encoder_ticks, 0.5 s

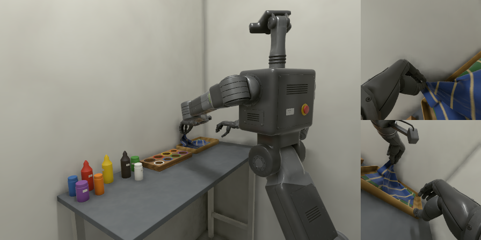R joints 19 37 -24 93 40 -23 1, 586 -237 101, 55 21 -81, 76 28 59, 36, tips 15 21 125, 21 73 126, 4 73 126, -13 73 122, -28 75 109. L joints 72 0 -94 50 9 -58 91, 700 -11 119, 46 7 -88, -88 -12 -47, 0, tips 14 -40 124, 22 -51 126, 4 -49 124, -12 -50 121, -27 -49 109. Torso joints 392. Base. Camera -572 827 448, 84 -53 -16, -54 -84 -3
2267,2468,1780,3106,2508,1783,2055,36,15,21,125,21,73,126,4,73,126,-13,73,122,-28,75,109,2868,2043,983,2619,2154,1389,3083,0,14,-40,124,22,-51,126,4,-49,124,-12,-50,121,-27,-49,109,392,0,0,2048

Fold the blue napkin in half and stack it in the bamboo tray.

2267,2469,1781,3108,2508,1781,2055,37,15,21,125,21,73,126,4,73,125,-13,73,122,-28,75,109,2904,2044,982,2652,2192,1346,3069,0,17,-56,117,20,-39,121,4,-46,123,-12,-50,121,-27,-49,109,392,0,0,2048
